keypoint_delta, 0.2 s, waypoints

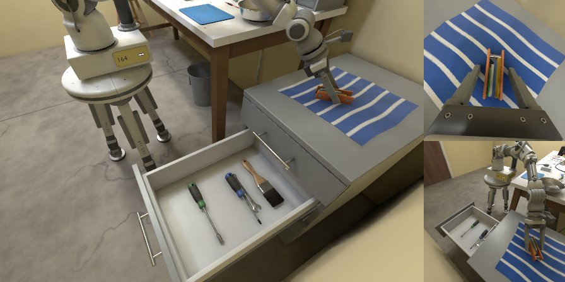R 389 376 527, 63 74 -24, -35 0 -94, 62. Camera 685, -1 75 66, 100 1 0

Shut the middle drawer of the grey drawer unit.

R499498500500499501500500501
